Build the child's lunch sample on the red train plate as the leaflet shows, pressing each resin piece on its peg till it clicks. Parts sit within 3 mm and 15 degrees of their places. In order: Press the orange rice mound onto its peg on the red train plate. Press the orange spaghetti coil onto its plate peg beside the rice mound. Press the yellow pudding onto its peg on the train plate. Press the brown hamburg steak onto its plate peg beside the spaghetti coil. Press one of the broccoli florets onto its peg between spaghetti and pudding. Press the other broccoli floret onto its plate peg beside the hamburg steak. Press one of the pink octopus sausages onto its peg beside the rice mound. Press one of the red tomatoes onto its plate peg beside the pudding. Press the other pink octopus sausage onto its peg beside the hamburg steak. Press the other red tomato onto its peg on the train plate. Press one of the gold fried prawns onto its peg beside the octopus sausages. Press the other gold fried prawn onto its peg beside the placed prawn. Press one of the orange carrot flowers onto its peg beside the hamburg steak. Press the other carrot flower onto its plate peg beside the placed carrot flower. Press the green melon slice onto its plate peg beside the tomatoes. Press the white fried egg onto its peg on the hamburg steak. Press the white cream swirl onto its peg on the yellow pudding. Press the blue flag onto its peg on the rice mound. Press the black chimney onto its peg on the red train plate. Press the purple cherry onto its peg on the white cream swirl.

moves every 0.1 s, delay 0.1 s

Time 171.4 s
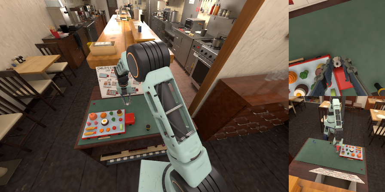C546 R464650371500600500599500515025e502534307

R470506474
R479506483
R488506491
R496505496
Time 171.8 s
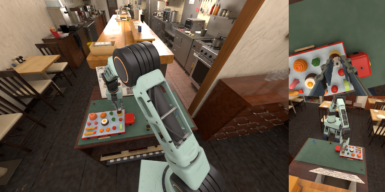C546 R451652360500600500599500515025e496534302

R499502499
hold
hold
R501503501
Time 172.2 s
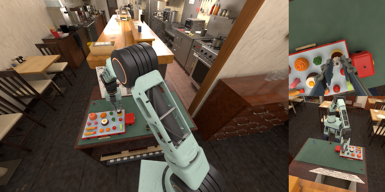C546 R450654359500600500599500515025e495534302

R501507502
R501509501
R500508500
R500508500
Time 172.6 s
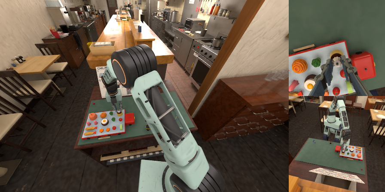C546 R450657360500600500599500515025e495535303

R500509500
R500509500
R500512500
R500513500
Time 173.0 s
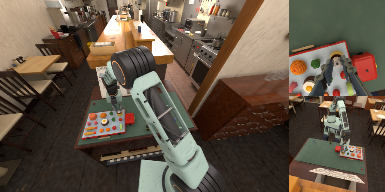C546 R450658360500600500599500515025e494537305

R500513500
R500509500
R500504500
R500500500
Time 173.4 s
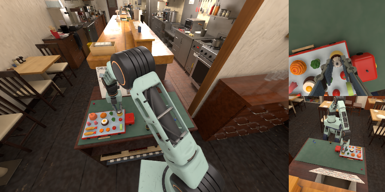C546 R450658360500600500599500515025e493537305

R500497500
R500496500
hold
hold
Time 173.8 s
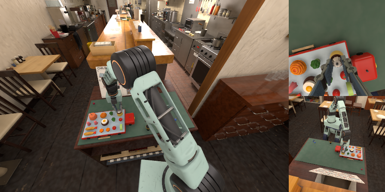C546 R450658360500600500599500515025e494536304

R500496500500500500510
R500496500500500500509
hold
hold
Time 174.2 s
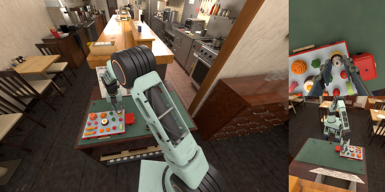C546 R450657360500600500599500515034e494536304

R500497500
R500488499
R504482499500500500504
R511480499500499500500
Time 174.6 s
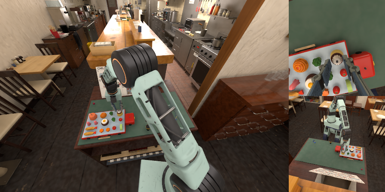C546 R450653360500600500599500515034e495535303

R525483498500498500500
R540487496500497500500
R551491495499497500500
R555494494499496500500
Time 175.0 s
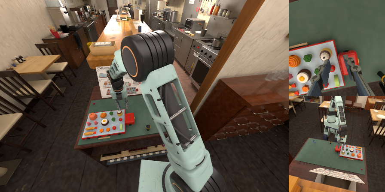C546 R466646358500600500598500519038e506525298

R556497494500496500500
R556498495500497499500
R556499495499497499500
R555500494499496499500
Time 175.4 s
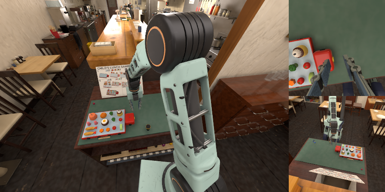C546 R488645356499600501597500524038e515520295

R555500494500496499500
R556500494500496499500
R557500495499496500500
R556500495499497500500e517495495
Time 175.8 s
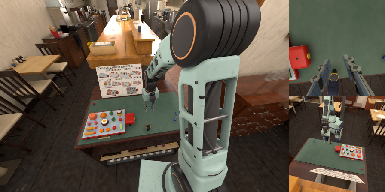C546 R513645354499600500595500530038e526515292

R555501495500497499500
R555501494500496499500
R556503494500496499500
R555505495500497499500
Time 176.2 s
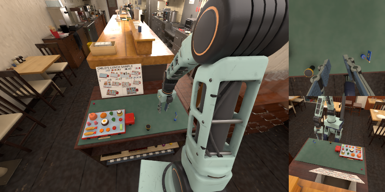C546 R537646352499600500594501535038e534514289

R552508495500497499500
R548512496500497499500
R536514497500497500500
R520513498
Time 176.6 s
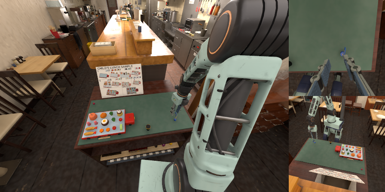C546 R559650349499600500592500540038e543515291

R508510499500499499500
hold
hold
hold
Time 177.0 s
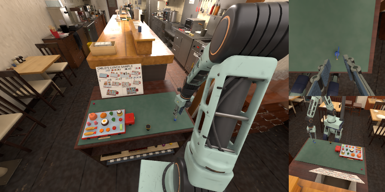C546 R563654349500600500591500541038e546517294

hold
R500512501
R500524501
R500530501
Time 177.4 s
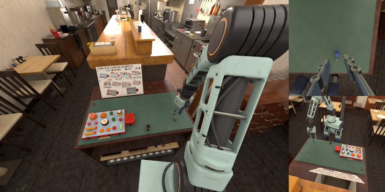C546 R563657349500600500591500541038e546518296

R500529500
R500526500
R500521500
R500513500
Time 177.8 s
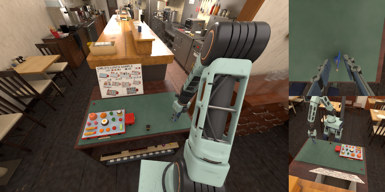C546 R563669349500600500591500541038e548524305

R500507500
hold
hold
R500500500500500500462
hold
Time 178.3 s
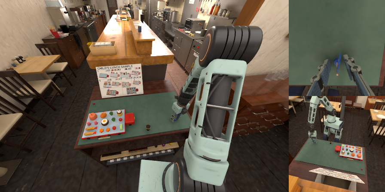C546 R563672349500600500591500541038e549526307

hold
hold
hold
hold
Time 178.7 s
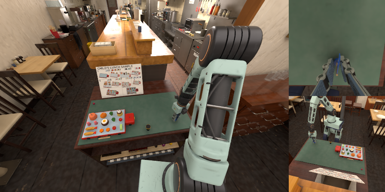C546 R563672350500600500591500541017e549526307

R500499500
R500492500500502500500
R498484500500503500500
R492474499500505500500
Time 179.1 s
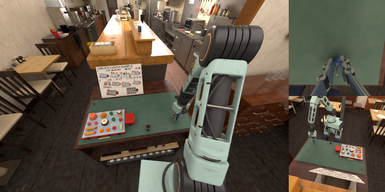C546 R563671349500600500592500540017e549525306

R485468500500508500500
R475468501499510500500
R467472501499511500500
R459478501500511500500
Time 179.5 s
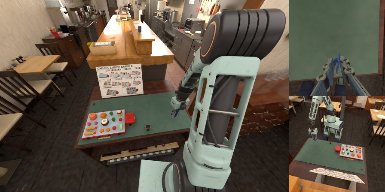C546 R556658350500600500596500530017e542518298

R452483500500512500500
R449488500499512500500
R448493501500512501500
R447496502500513501500
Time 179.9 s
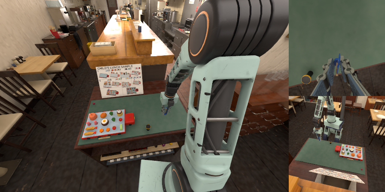C546 R536650350501600500599499512017e532515291

R446498501500513500500
R446500501500513500500
R447500501500513501500
R447500501500513501500
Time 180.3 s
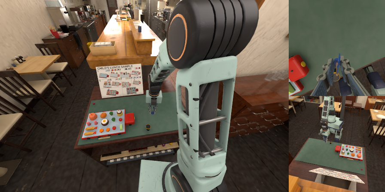C546 R513649350501600500600499493017e523515290

R446500501500513501500
R446500501501512501500
R446500501501512501500
R447500500500513500500e471511500
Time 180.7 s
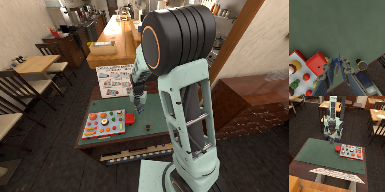C546 R486649350500600500596500472017e509519291

R446500501500513500500e469513499
R446500501500512501500
R446500501500512501500
R447500501501513501500
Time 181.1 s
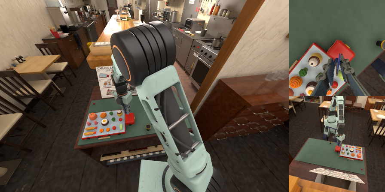C546 R465649351501600500590499456017e499524291

R447501501501513500500
R447500501501513501500
R446500501500512501500
R446501501500512501500
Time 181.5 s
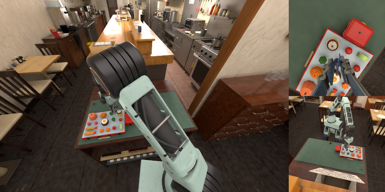C546 R442649351501600500579499439017e486532291

R445502501501513501500
R446502501501513501500
R448503501501512501500
R451505502500511501500
